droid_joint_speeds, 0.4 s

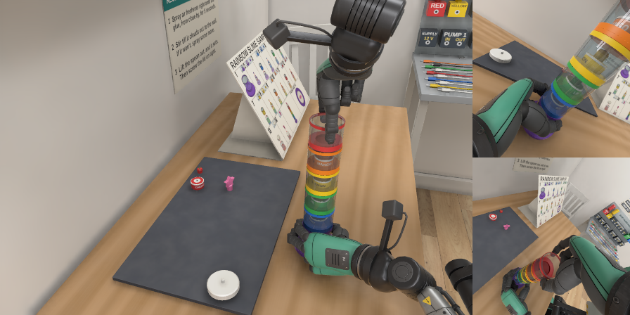R joints 150 16 -120 99 119 -108 153, 442 -101 272, 0 0 -100, 0 -100 0, 35, tips 14 13 124, 15 81 125, 6 45 63, -10 43 56, -22 42 51. L joints 38 34 -68 116 -11 -32 129, 445 -115 39, 9 -93 -36, -99 -10 2, 39, tips 15 -16 124, 25 -68 125, 6 -73 125, -10 -44 55, -22 -42 51. Torso joints 193. Base. Camera 536 456 558, 9 -84 -53, -100 -7 -4

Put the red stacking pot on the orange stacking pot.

[0.00, 0.00, 0.00, 0.00, 0.00, 0.00, 0.00, 0.51, 0.001, -0.022, 0.000, 0.000, 0.022, 0.000, 0.000, 0.000, 0.015, 0.001, -0.003, 0.015, 0.001, -0.004, 0.012, 0.00, 0.00, 0.00, 0.00, 0.00, 0.00, 0.00, 0.74, 0.000, 0.000, 0.000, 0.000, 0.000, 0.000, 0.000, 0.000, 0.000, 0.000, 0.000, 0.000, 0.000, 0.000, 0.000, 0.000, 0.000, 0.000, 0.000]
